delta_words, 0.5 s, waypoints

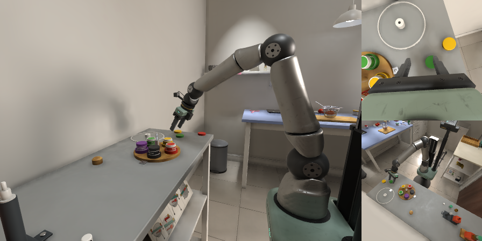R -26 226 893, -43 86 28, 55 0 83, 59. Base. Camera 288, 0 21 98, 100 1 0

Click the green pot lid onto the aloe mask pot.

R right 18 down 13 away 26 cw 2 B500500500
